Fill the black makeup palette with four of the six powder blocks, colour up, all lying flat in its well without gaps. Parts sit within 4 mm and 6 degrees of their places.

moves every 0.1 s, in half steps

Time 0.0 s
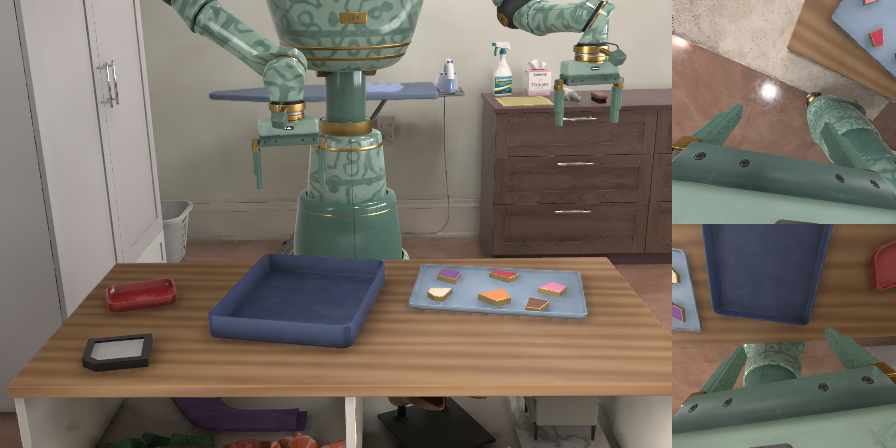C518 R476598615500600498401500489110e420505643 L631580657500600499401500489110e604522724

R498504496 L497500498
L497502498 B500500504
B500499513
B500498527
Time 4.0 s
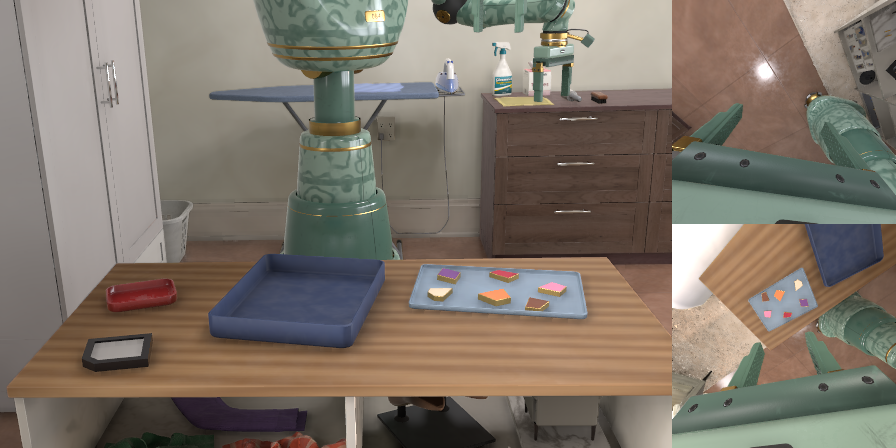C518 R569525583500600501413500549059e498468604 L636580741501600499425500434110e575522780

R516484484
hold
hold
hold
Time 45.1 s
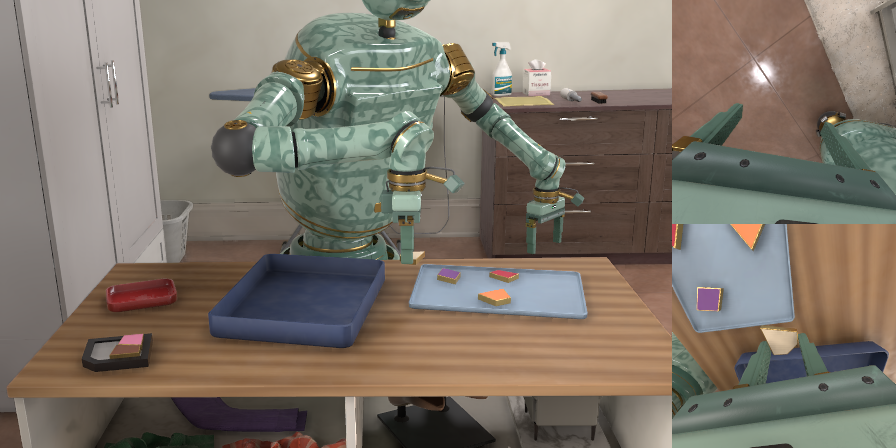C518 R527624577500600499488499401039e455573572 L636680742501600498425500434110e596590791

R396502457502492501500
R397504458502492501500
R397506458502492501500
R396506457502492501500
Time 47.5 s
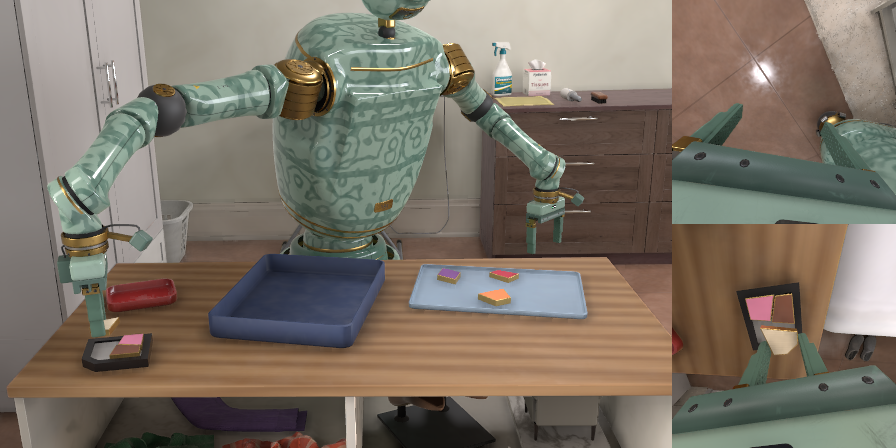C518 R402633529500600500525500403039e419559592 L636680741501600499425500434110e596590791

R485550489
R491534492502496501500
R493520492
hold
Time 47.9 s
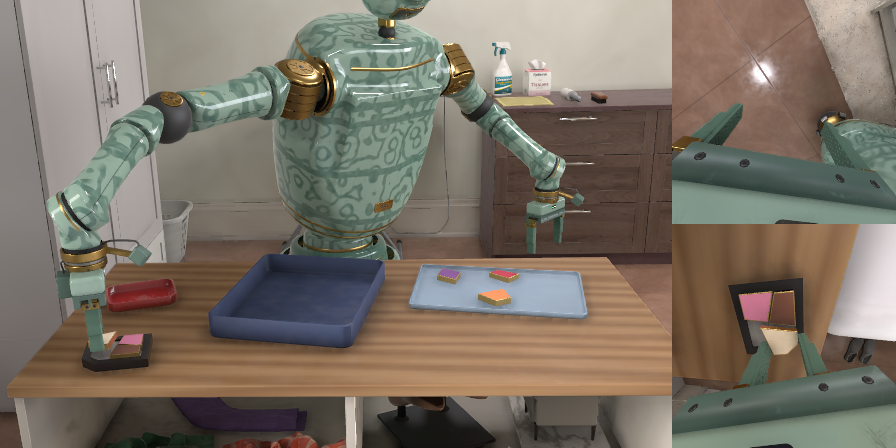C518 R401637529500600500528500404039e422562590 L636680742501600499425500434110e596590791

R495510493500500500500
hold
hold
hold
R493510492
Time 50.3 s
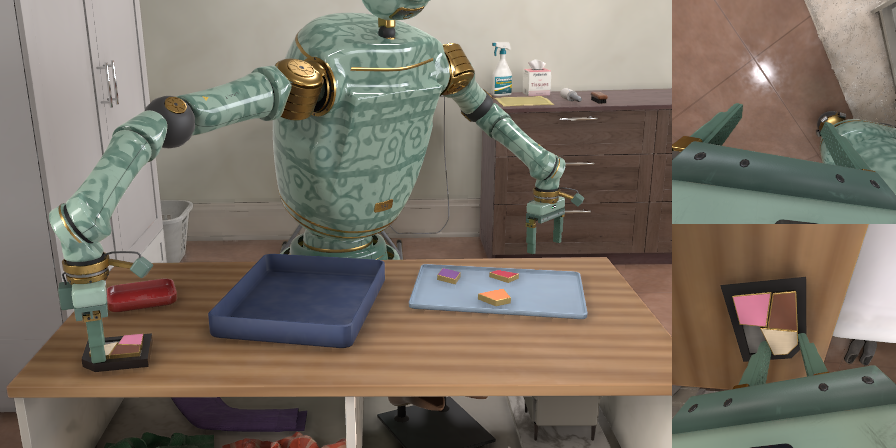C518 R401642529499600500528500404039e423564589 L636680742501600499425500434110e596590791

hold
R491512492
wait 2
R492510491503500499509
hold
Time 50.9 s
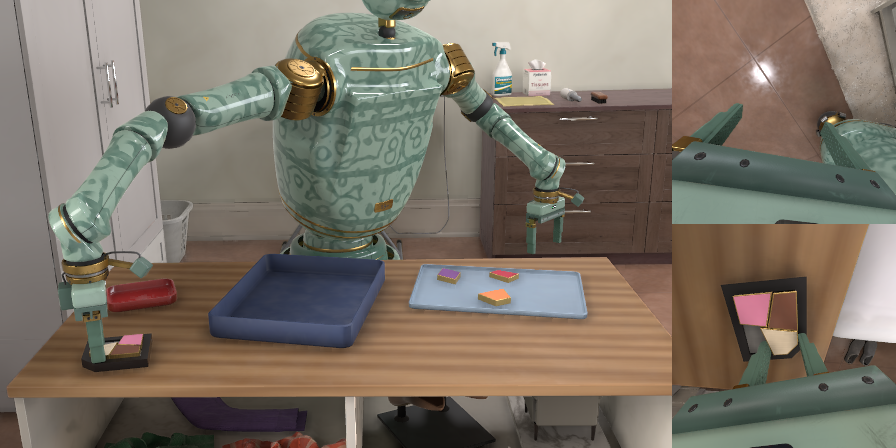C518 R401642529499600500528500404047e424564588 L636680742501600499425500434110e596590791

hold
hold
hold
R493498492500500500500
R495480493500502500500
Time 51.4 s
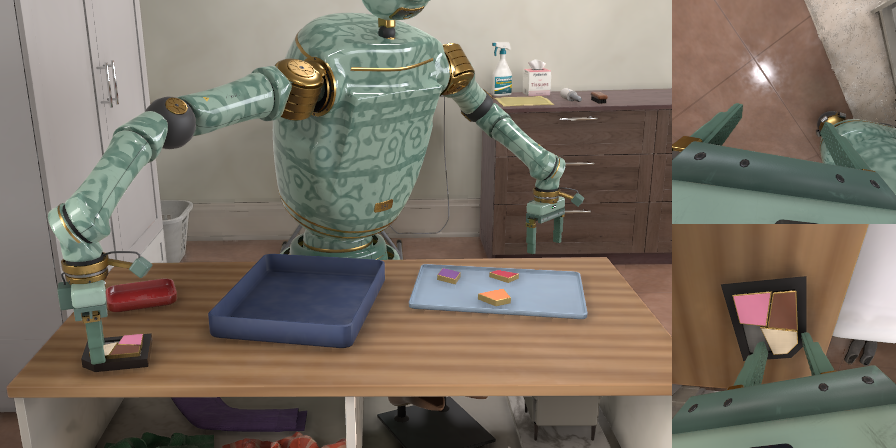C518 R401641529499600500528500404048e423564589 L636680741501600499425500434110e596590791

R505456496500506500500
R515440502500512500500
R542442515500514500500
R573456530503514499506
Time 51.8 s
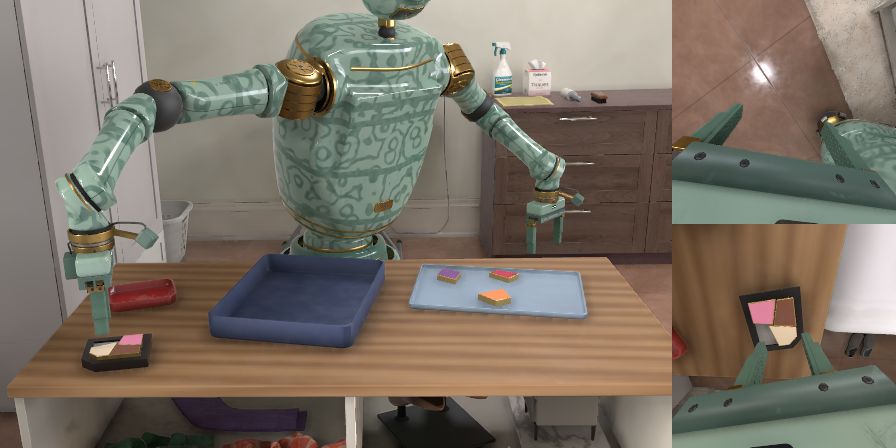C518 R406629531499600499521499402048e416556596 L635680742501600499425500434110e596590791

R594478537503514499500e454454568
R601496541503514499500e465464558
R603506542501514498500
R602508544501514498500
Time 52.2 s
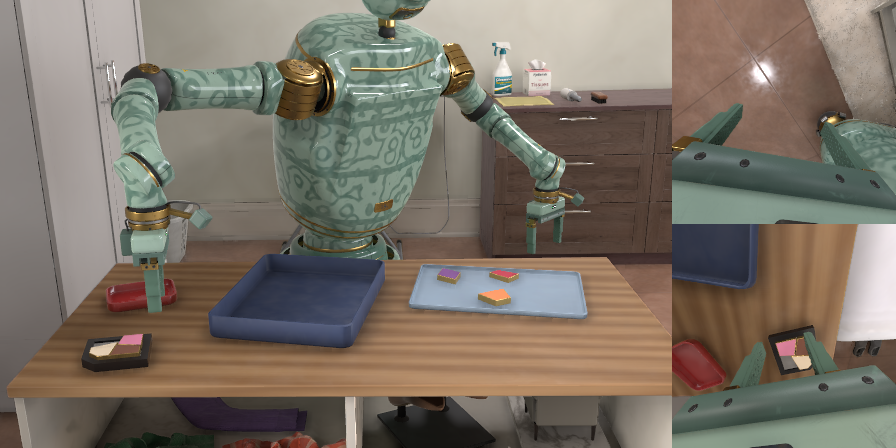C518 R427625540498600499511499401054e411551604 L636680741501600499425500434110e596590791

R602506544504514498500
R603508542504514498500
R603508542504514498500
R603508545503514499500e499498502
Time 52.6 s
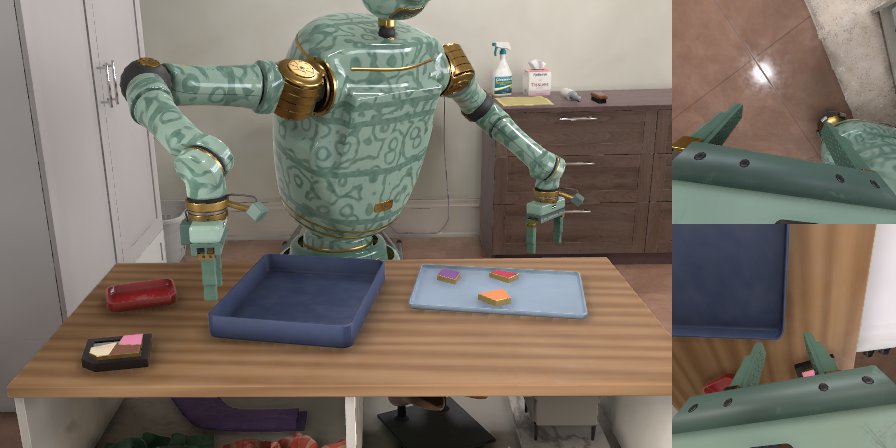C518 R449625549499600499501499400054e411548603 L636680742501600499425500434110e596590791

R603508545503516499500
R601506541501516498500
R601506541503514499500
R603506542503514499500
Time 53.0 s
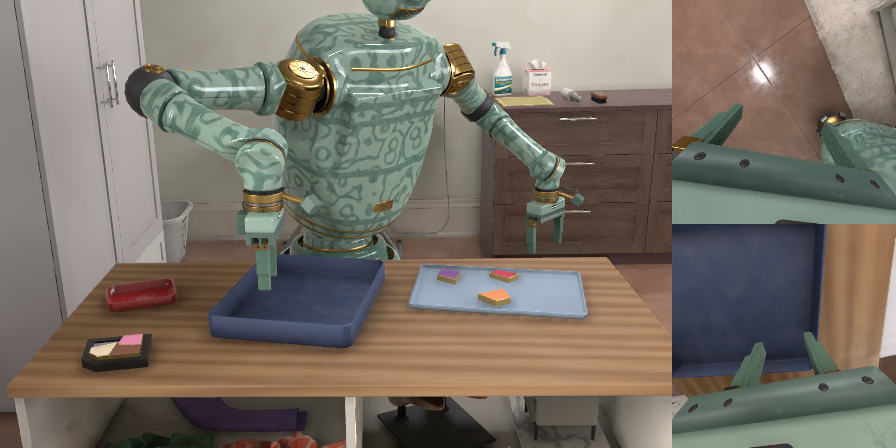C518 R471625559499600499490499401054e415552598 L636680742501600499425500434110e597590791

R601508541501514498500
R599506540501514498500
R601504541501514498500
R601504541501514498500
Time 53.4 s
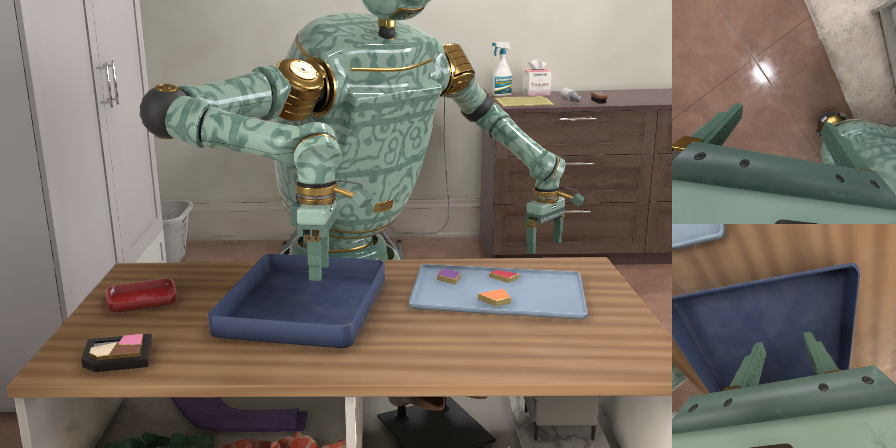C518 R492625568499600500480499402054e424560588 L636680742501600499425500434110e597590791

R601506541501514498500
R601506541503516499500e589544445
R601506541503516499500
R602504539500514500500
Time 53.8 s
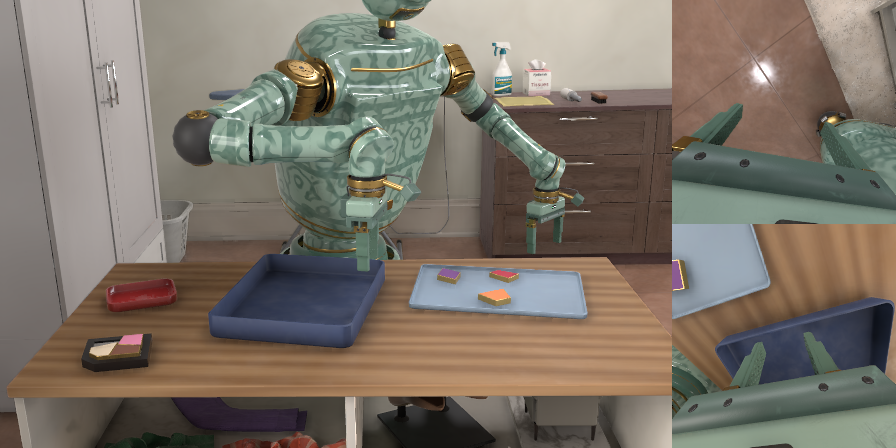C518 R514625578500600500469500405054e441571577 L636680741501600499425500434110e597590791

R601506541500514500500
R601504541501514498500
R601504541501514498500
R602504539501514498500
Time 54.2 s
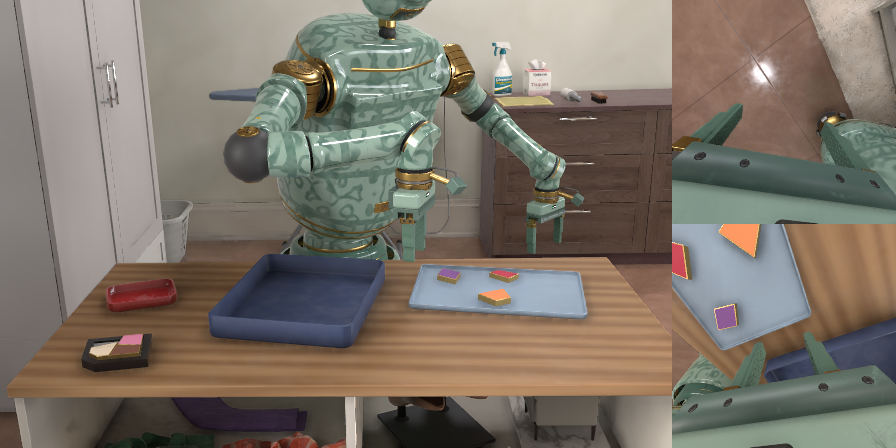C518 R536625587499600500459500409054e463576571 L636680742501600499425500434110e597590791

R602504539501514498500
R603504542501514498500
R603506542500514500500
R601508541500514500500e630496523
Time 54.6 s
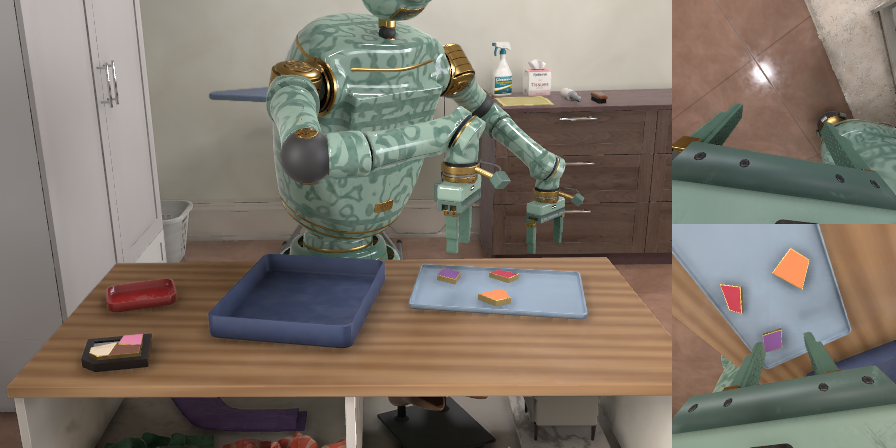C518 R558625597499600500450499413054e488577571 L636680742501600499425500434110e597590791

R596520538501514498500
R586538535502516497500
R562552524501516498500
R537556512501514498500
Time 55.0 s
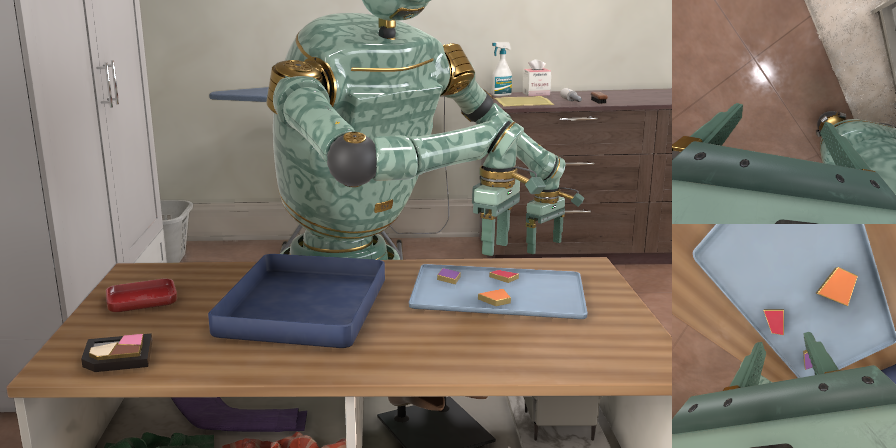C518 R575632604499600500441500419054e506581577 L636680742501600499425500434110e597590791

R517546503501512498500
R505534498501510498500
R499520497
hold
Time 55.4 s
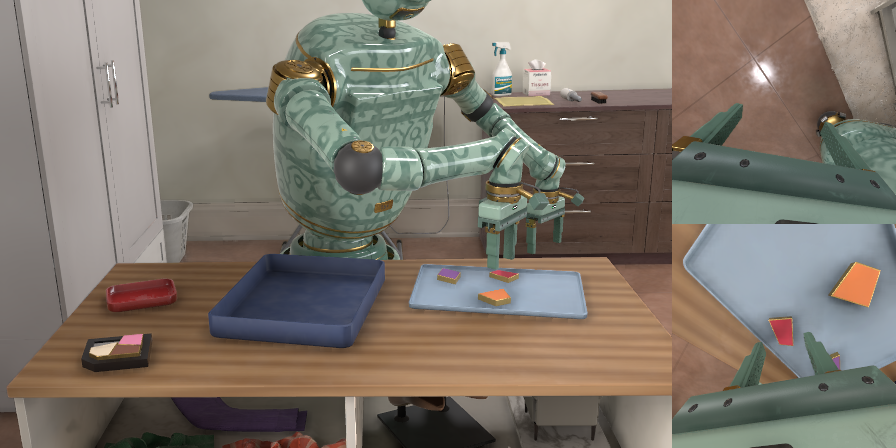C518 R578638605500600500435500424054e507585579 L636680742501600499425500434110e597590791

hold
hold
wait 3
R502502497
hold
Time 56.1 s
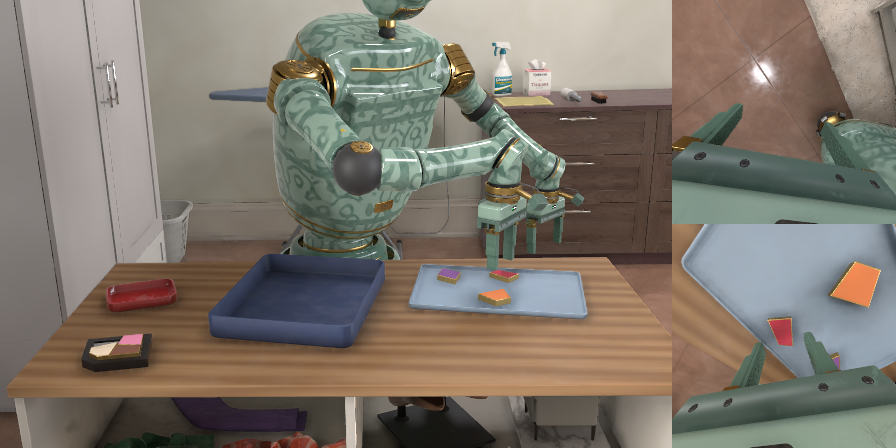C518 R578638605500600500435500424054e507585579 L636680742501600499425500434110e597590791

hold
R501504498
hold
R501504498500500500481
R502512497500502500500
R500520496
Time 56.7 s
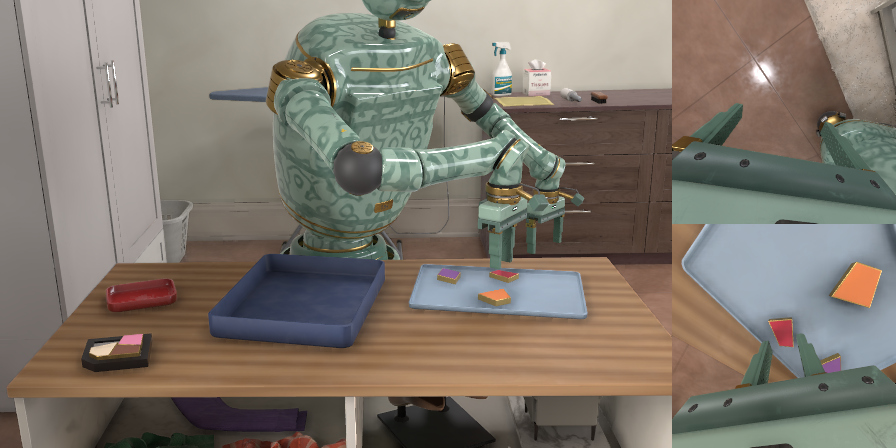C518 R578639605500600500435500424035e507585579 L636680742501600499425500434110e597590791

R500526496
R499524497
R501520498
R501516498
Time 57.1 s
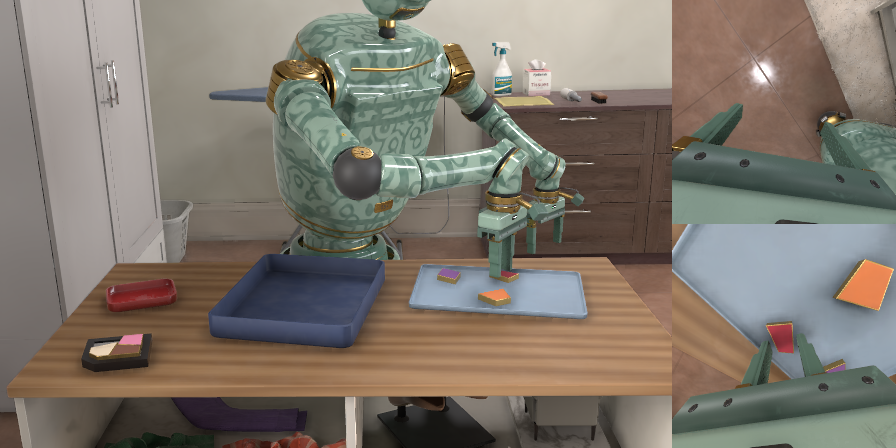C518 R578643605500600500435500424035e507587580 L636680742501600499425500434110e597590791

R501512498
hold
hold
R499504497500502500490
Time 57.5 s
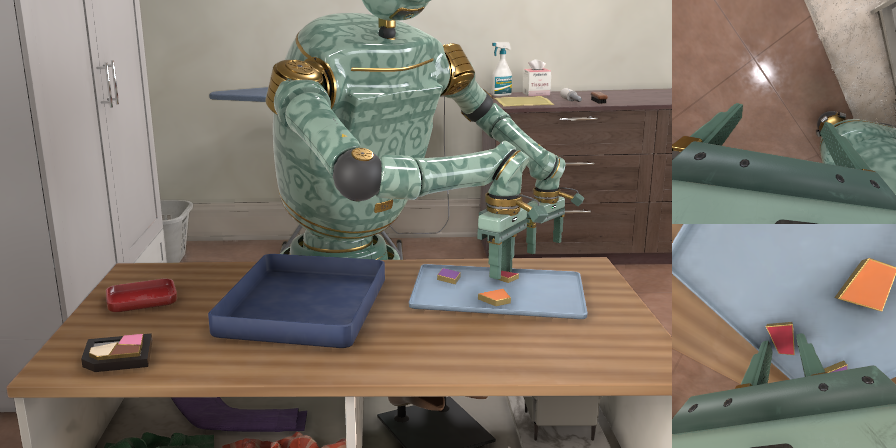C518 R578644605500600500435500424035e507588580 L636680742501600499425500434110e597590791

hold
hold
hold
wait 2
R501488498
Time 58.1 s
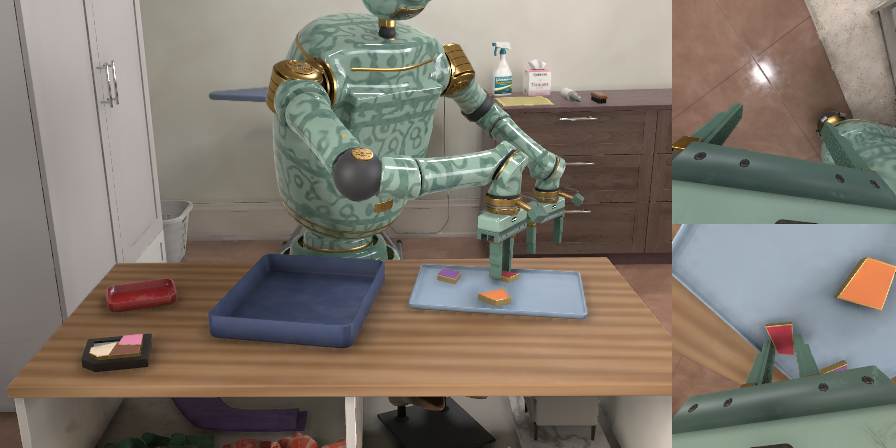C518 R578644605500600500434500425028e507588580 L636680742501600499425500434110e597590791

R499468497500504500500
R494444494500514500500e515458490
R483430490502526501500
R456430480502530501500
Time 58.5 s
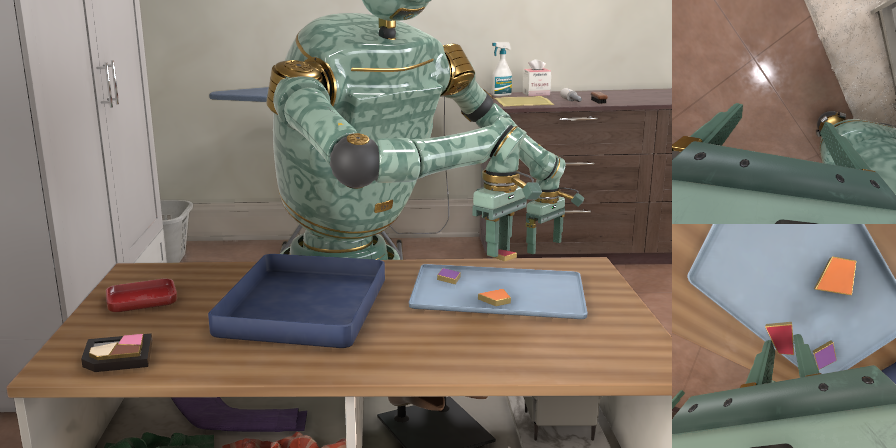C518 R575630604500600500425500434028e506581577 L636680741501600499425500434110e597590791

R429442471500530500500
R410468465502532501500
R401490460502532501500
R397502458502532501500e413480483
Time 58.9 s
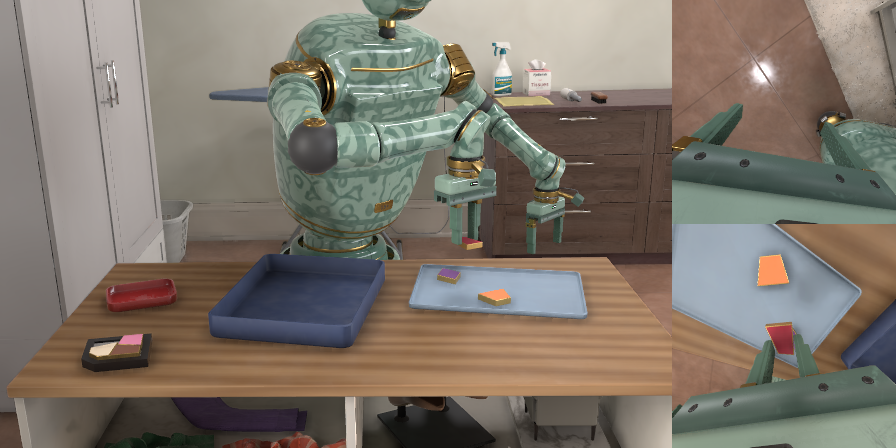C518 R556623597501600499412501453028e488573570 L636680741501600498425500434110e596590791

R396504457501530503500e409484490
R395506459501532503500
R395506459502532501500
R397508458502532501500
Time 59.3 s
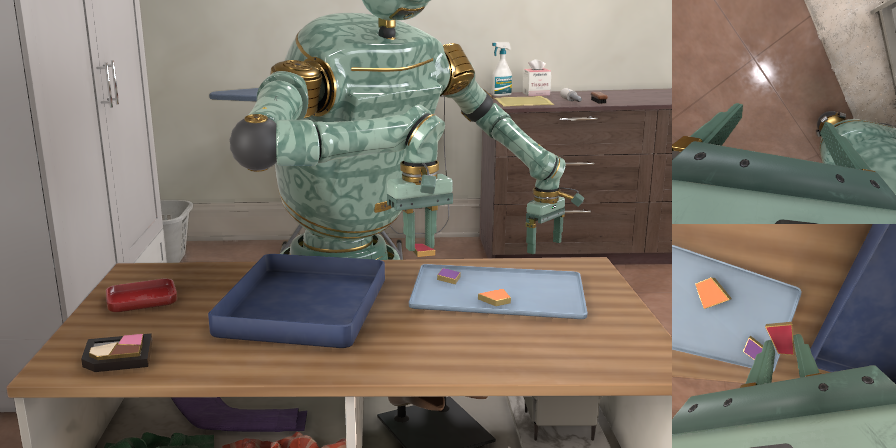C518 R534623588501600499403501474028e464571570 L636680742501600498425500434110e596590791

R397508458502530501500
R397506458502530501500
R396504460502532501500
R396506460501532503500
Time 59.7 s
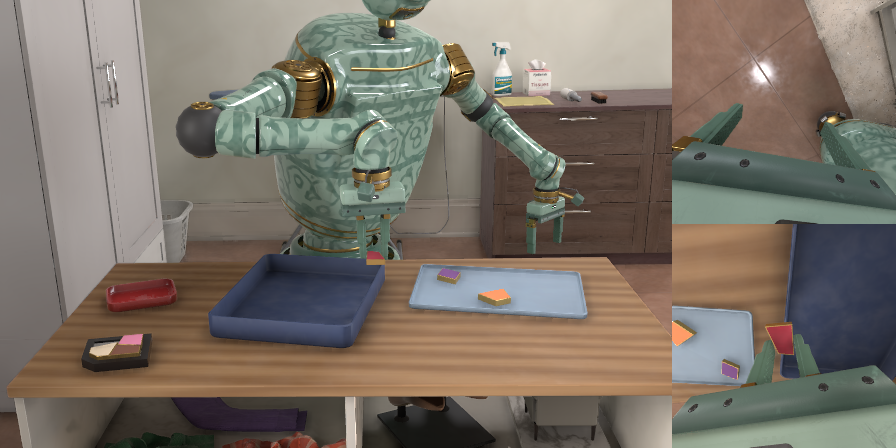C518 R512623580501600500400501497028e440566577 L636680742501600498425500434110e596590791

R397506458501530503500
R400506457502530501500
R397506458502532501500
R397504458502532501500
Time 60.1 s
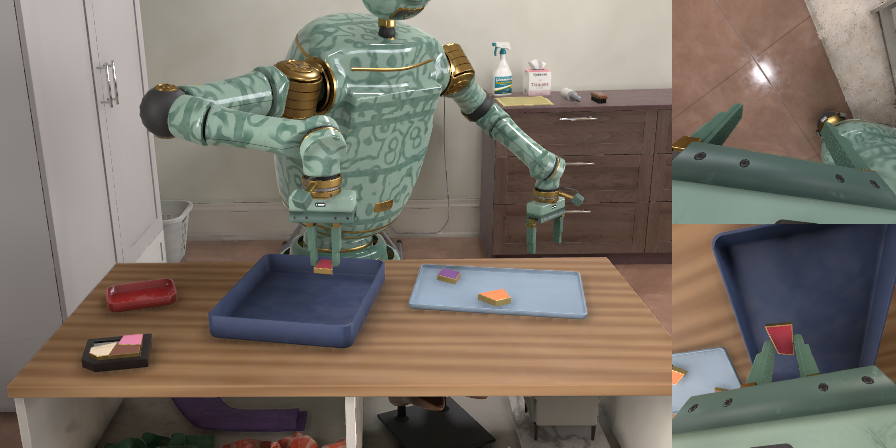C518 R490624571500600500402500520028e422559589 L635680742501600498425500434110e596590791

R399504459500530500500
R399506459499530502500
R397506458501530503500e457476560
R397504458502530501500e462482559
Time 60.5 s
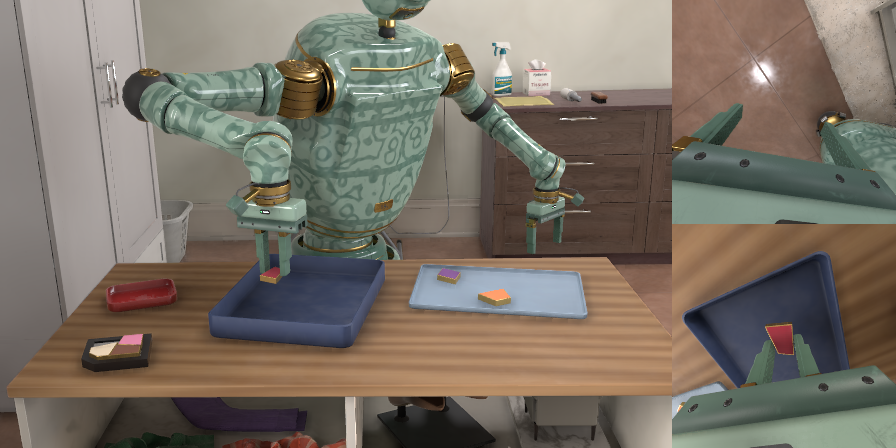C518 R468624563500600500409500542028e412553601 L636680742501600498425500434110e597590791

R398504456500532500500e465482558
R399504459500532500500e473480551
R397504458500530500500e479484545
R398506456500530500500e481486542
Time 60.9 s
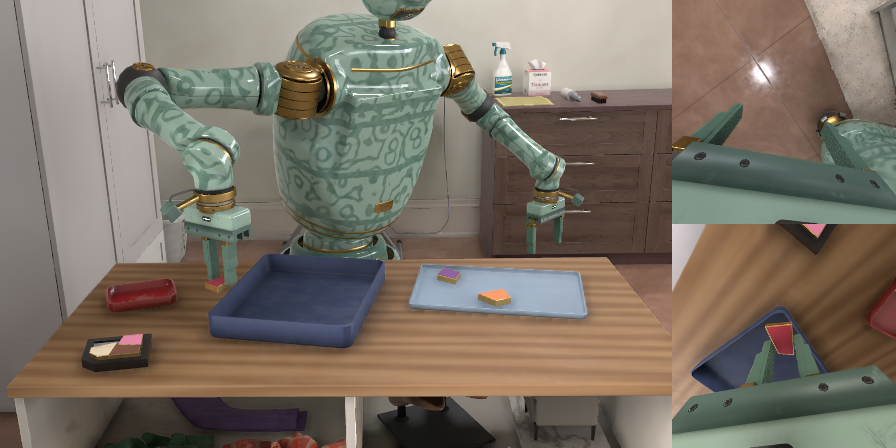C518 R446624555500600500421500561028e407551609 L636680741501600499425500434110e597590791

R397506455500532500500e483488534
R397504458499532502500e486490529
R397504458499530502500e489494524
R397508455500530500500e494496515
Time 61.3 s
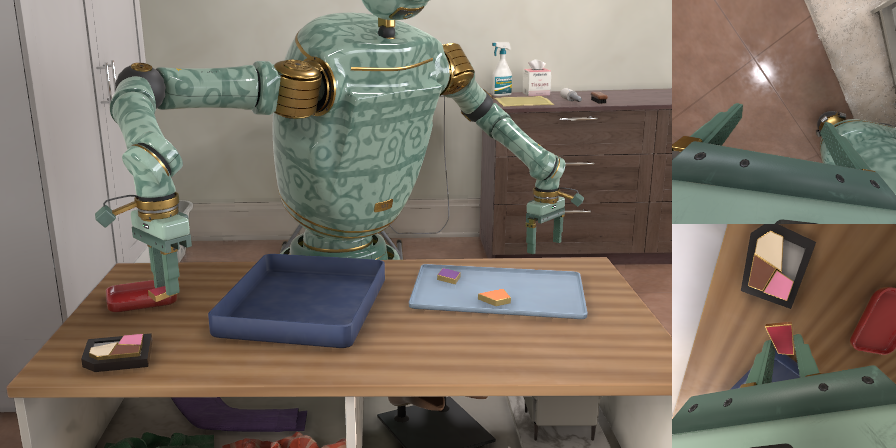C518 R424623547500600500437500578028e406551611 L636680742501600499425500434110e597590791

R398514456500530500500e496498507
R408532459502532501500e501502498
R421550464502532501500e504508493
R448560475499530502500
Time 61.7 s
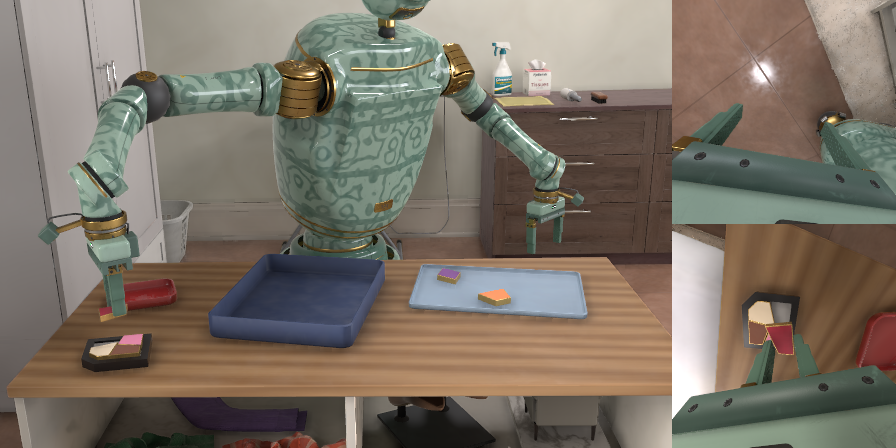C518 R406630540500600501457500590028e410555605 L635680741501600499425500434110e597590791

R472560484499530502500
R489548491500526500500
R495534493502520501500
R498520495
